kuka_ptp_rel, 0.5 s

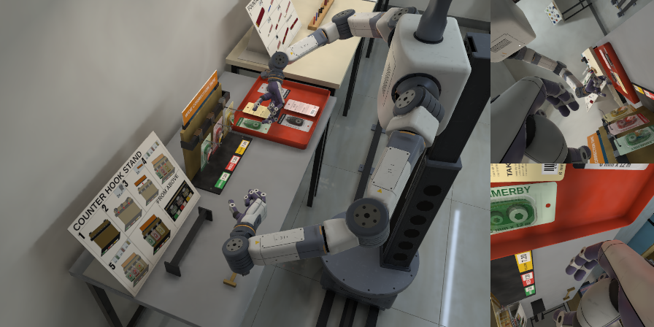R joints 51 50 -74 92 -64 49 -18, 536 -109 120, 50 83 -23, -66 20 -73, 48, tips 15 15 124, 24 79 125, 6 78 125, -10 40 66, -21 39 60. L joints 39 66 -51 59 -23 98 -12, 507 396 217, 61 -77 -18, 78 62 0, 49, tips 15 -15 124, 24 -79 125, 6 -80 125, -10 -40 66, -22 -39 60. Torso joints 737. Base. Camera 343 1162 1182, 14 -68 -72, -98 -19 0

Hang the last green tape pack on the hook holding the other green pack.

R: PTP_REL {A1 13.30, A2 -4.25, A3 -10.64, A4 0.76, A5 -26.56, A6 15.51, A7 -3.51}
R: GRIP(48.4)
L: GRIP(49.5)
